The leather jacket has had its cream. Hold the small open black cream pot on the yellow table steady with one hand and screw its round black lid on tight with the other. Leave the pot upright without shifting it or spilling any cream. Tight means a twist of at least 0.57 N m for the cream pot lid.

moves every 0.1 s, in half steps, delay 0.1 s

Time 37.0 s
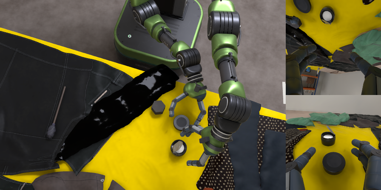C568 R544835355463522410407485534084t500449646i512550647m488550647e508847483 L541797317447585499510505401079t500548646i512453647m488453647e572771419

R499542503t500503500i500497500m500497500
R499540503i500498500m500498500
R499532503499500498500t500511500i500492500m500492500 L500498506
R499520503t500501500i500499500m500499500
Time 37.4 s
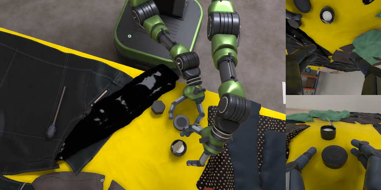C568 R544843355463522410407485534077t500453646i512547647m488547647e507849485 L541797317447585499510505401079t500548646i512453647m488453647e572771419

Rt500509499i500493499m500493499
Rt500497500i500501500m500501500
Rt500504500i500497500m500497500
Rt500505500i500490500m500490500
Rt500508500i500488500m500488500
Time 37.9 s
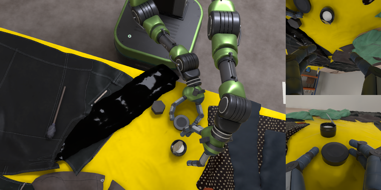C568 R544845355463523410407485534071t500456646i512544647m488544647e506849485 L541797317447585499510505401079t500548646i512453647m488453647e572770419

Rt500505500i500495500m500495500
Rt500501500m500499500
Rt500509499i500495499m500493499
Rt500518496i500488497m500485497 L498498507
